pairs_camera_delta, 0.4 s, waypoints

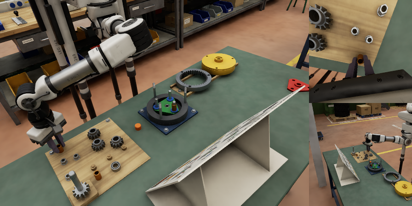R -341 155 752, 9 77 63, -40 60 -69, 19. Base. Camera 591, -8 -77 -63

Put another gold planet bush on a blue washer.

position x=+4 y=-12 z=-10 rotation rx=-0.3 ry=-0.6 rz=-0.1 grip=-11 | base forward=+0 left=+0 turn_left=+0.0
